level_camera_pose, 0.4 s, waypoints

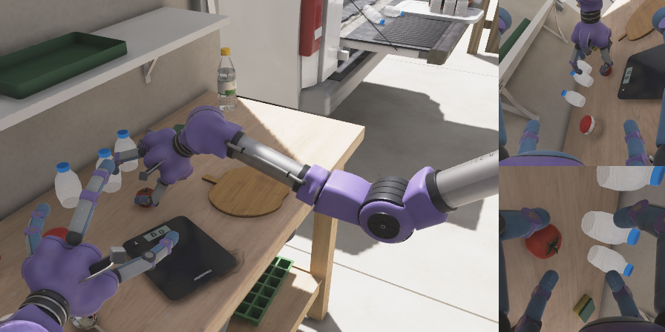R -274 638 970, -67 65 35, -9 -54 84, 106, tips 0 -63 179, 63 0 179, 0 63 179, -63 0 179. L -241 499 607, 14 7 99, 98 15 -15, 195, tips 0 110 179, 110 0 179, 0 -110 179, -110 0 179. Camera 1608, -1 54 84, 100 1 0
R431660493433565535491446584106t500500500i500500500m500500500r500500500 L440625402514507599598515485195t500500500i500500500m500500500r500500500

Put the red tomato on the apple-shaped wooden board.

R429668494432565535491446584106
